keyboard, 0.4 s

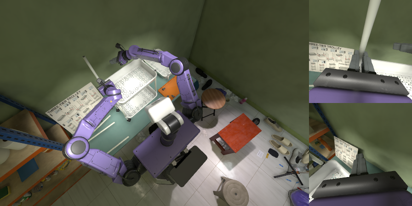R -333 780 719, -89 45 3, 4 0 100, 0. L -382 769 535, -64 34 68, 73 0 68, 13. Base. Camera 1259, -2 90 44, 100 2 0

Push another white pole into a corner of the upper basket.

L> r3 x13
